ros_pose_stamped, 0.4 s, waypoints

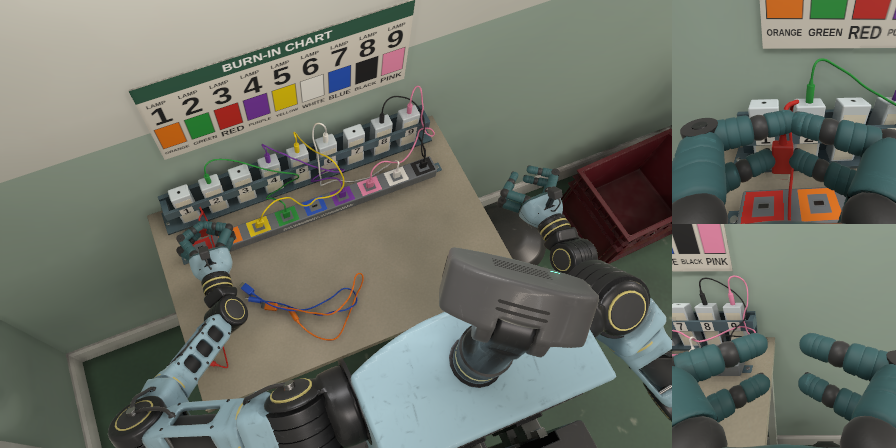R 420 -362 977, 100 0 -9, 0 -100 0, 21, tips 19 -19 109, 19 19 109, -19 19 109, -19 -19 109. L 572 303 952, 100 -5 -4, -5 -100 -1, 0, tips 19 10 105, 19 1 108, -19 -14 110, -19 12 110. Base. Camera -37 220 2125, 39 -14 -91, -37 -93 -1
right_pose: {position: {x: 0.4199, y: -0.3625, z: 0.9774}, orientation: {x: -0.737, y: -0.003, z: -0.676, w: 0.000}}
right_gripper: {position: 0.0212}
right_thumb: {thumb_x: 0.0186, thumb_y: -0.0188, thumb_z: 0.1092}
right_index: {index_x: 0.0186, index_y: 0.0186, index_z: 0.1087}
right_middle: {middle_x: -0.0186, middle_y: 0.0192, middle_z: 0.1092}
right_ring: {ring_x: -0.0186, ring_y: -0.0190, ring_z: 0.1091}
left_pose: {position: {x: 0.5717, y: 0.3030, z: 0.9519}, orientation: {x: 0.721, y: -0.020, z: 0.693, w: 0.014}}
left_gripper: {position: 0.0000}
left_thumb: {thumb_x: 0.0186, thumb_y: 0.0103, thumb_z: 0.1054}
left_index: {index_x: 0.0186, index_y: 0.0014, index_z: 0.1076}
left_middle: {middle_x: -0.0186, middle_y: -0.0141, middle_z: 0.1095}
left_ring: {ring_x: -0.0186, ring_y: 0.0117, ring_z: 0.1097}
base: {forward: 0.0000, left: 0.0000, turn_left: 0.000}

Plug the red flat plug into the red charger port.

right_pose: {position: {x: 0.4200, y: -0.3624, z: 0.9775}, orientation: {x: -0.737, y: -0.002, z: -0.676, w: 0.001}}
right_index: {index_x: 0.0186, index_y: 0.0186, index_z: 0.1086}
right_middle: {middle_x: -0.0186, middle_y: 0.0192, middle_z: 0.1091}
right_ring: {ring_x: -0.0186, ring_y: -0.0187, ring_z: 0.1092}
left_pose: {position: {x: 0.5881, y: 0.3172, z: 0.9068}, orientation: {x: 0.701, y: -0.001, z: 0.713, w: 0.003}}
left_thumb: {thumb_x: 0.0185, thumb_y: -0.0009, thumb_z: 0.0964}
left_index: {index_x: 0.0186, index_y: 0.0190, index_z: 0.0859}
left_middle: {middle_x: -0.0186, middle_y: 0.0097, middle_z: 0.0865}
left_ring: {ring_x: -0.0186, ring_y: -0.0121, ring_z: 0.0858}
